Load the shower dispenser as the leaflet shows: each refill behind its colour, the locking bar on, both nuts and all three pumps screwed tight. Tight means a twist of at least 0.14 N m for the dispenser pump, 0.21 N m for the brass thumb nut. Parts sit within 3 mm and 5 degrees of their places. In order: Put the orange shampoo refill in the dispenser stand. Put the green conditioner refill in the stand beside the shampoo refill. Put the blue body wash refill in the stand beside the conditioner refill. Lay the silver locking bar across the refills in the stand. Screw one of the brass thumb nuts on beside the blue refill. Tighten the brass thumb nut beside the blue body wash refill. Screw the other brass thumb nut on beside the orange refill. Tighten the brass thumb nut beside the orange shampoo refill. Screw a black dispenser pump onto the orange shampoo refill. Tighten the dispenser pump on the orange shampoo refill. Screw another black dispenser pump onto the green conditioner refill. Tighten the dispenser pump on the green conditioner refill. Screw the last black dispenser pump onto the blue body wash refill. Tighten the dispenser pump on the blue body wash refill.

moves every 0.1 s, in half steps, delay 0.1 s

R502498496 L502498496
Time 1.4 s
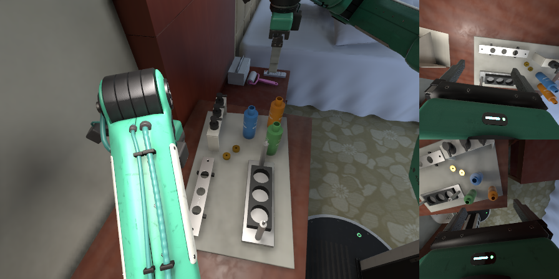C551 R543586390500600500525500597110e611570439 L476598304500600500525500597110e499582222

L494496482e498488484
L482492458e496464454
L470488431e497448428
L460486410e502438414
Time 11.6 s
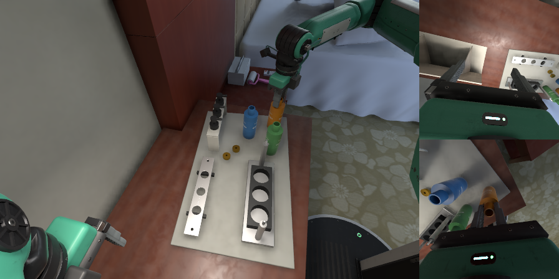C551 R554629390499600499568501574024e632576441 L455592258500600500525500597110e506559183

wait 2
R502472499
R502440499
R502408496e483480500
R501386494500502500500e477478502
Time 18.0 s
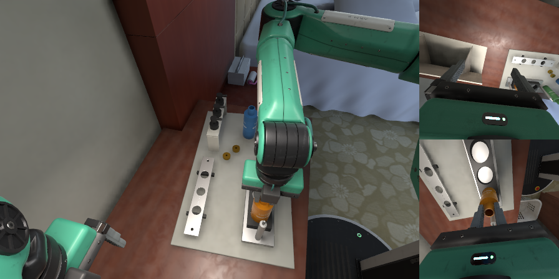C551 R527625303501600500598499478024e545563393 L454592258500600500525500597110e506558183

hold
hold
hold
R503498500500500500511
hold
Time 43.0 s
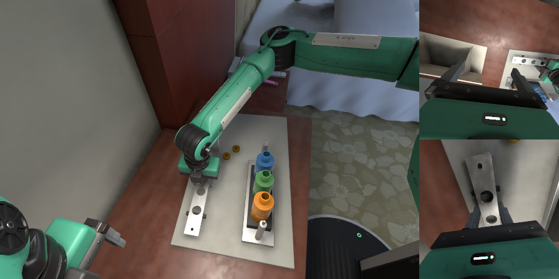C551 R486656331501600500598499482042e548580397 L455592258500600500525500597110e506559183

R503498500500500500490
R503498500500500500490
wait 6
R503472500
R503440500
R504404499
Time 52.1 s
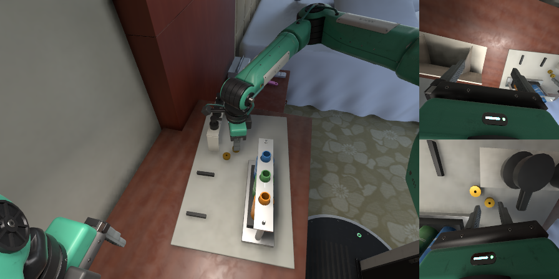C551 R515648363500600499496501600041e581580428 L455592258500600500525500597110e506560183

R502540499
R501532502
R501522502501500502500
R502510499
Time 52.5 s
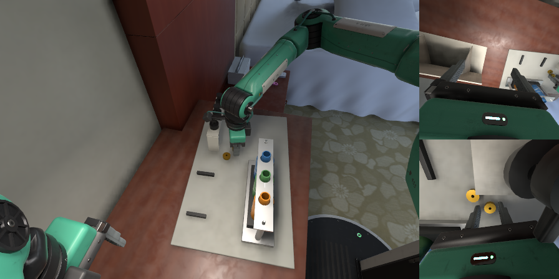C551 R515657363500600499499501600041e581583427 L455592258500600500525500597110e506560183

hold
R502500499
R503500500500500500460
hold
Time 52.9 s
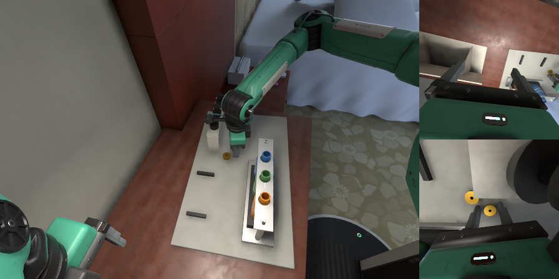C551 R515658363500600499499501600041e581584427 L455592258500600500525500597110e506560183

hold
R502498499
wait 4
R502496499
hold
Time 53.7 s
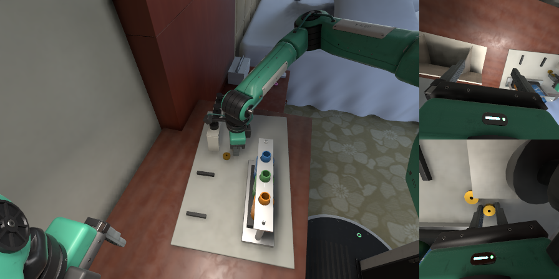C551 R516658363500600499499501600027e581584427 L455592258500600500525500597110e506560183

hold
hold
R501474502
R501444502e501472504
R502414499e502460506
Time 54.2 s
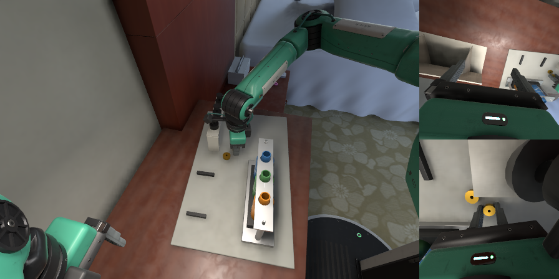C551 R515654363500600499499501600027e581581428 L455592258500600500525500597110e506560183

R505394496500498500500e501456504
R513388488500486500500e500452503
R524392478500472500500
R540406464500452500500
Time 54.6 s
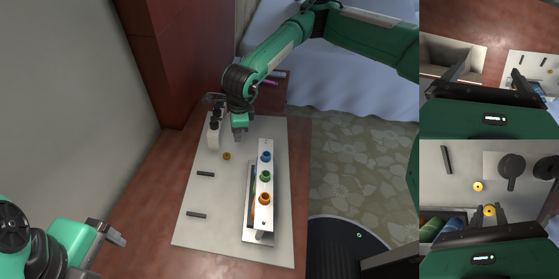C551 R517632362499600499492501600027e582570429 L455592258500600500525500597110e506560183

R554426451500436497500
R558446443500428497500
R557460442500428500500
R549476452500438500500e487484492
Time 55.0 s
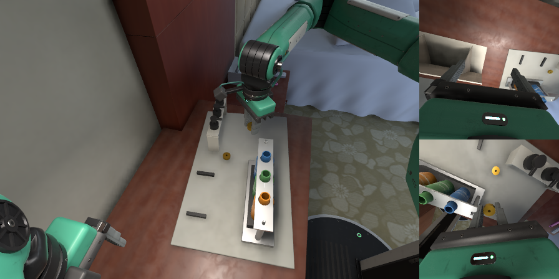C551 R528617351500600499446501584027e580565428 L455592258500600500525500597110e506560183

R539490465499454498500e487492492
R522506479499474498500
R509518491
R503518498500498500500
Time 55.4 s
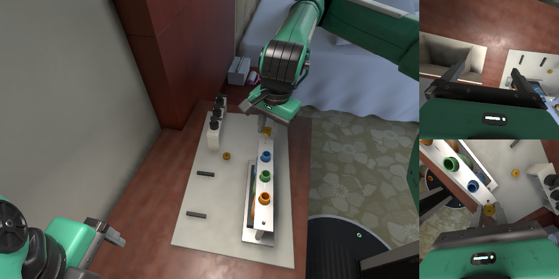C551 R535616345501600499424501565027e578565427 L455592258500600500525500597110e506560183

R502508499
R502502499
hold
hold
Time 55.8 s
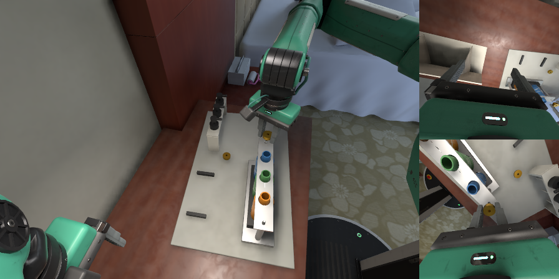C551 R535618345501600499424501565027e578566427 L455592258500600500525500597110e506560183

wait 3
R502500499
R502504499502500499500
R502506499
R502506499
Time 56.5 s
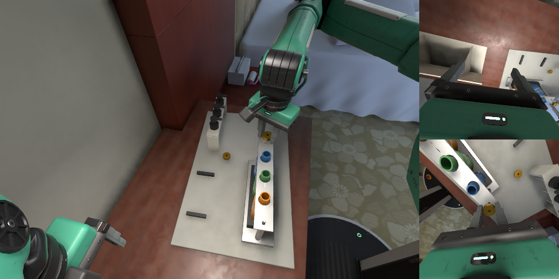C551 R535619344501600500424501565027e578566426 L455592258500600500525500597110e506560183

R503508500
R503508500
R503508500
R502506499
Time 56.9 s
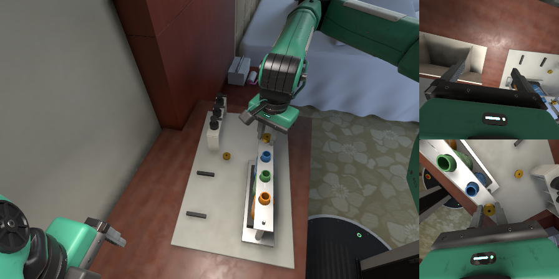C551 R535621345501600500424501565027e578567426 L455592258500600500525500597110e506560183

R502506499
R502508499
R503508500
R503506500
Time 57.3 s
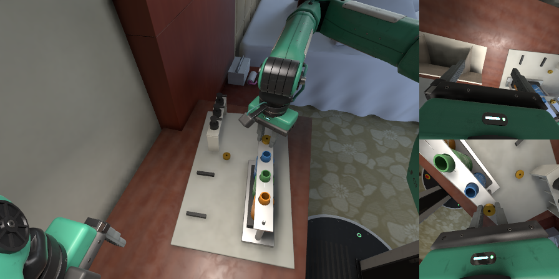C551 R535623344501600500424501565027e578568426 L455592258500600500525500597110e506560183

hold
R503498500
hold
hold
hold
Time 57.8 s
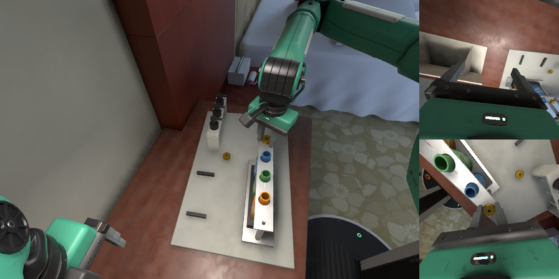C551 R535623344501600500424501565027e578568427 L455592258500600500525500597110e506560183

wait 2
R501498502500546500500
R501498502500592500500
R501498502500608500500
R501498502500608500500e500498500
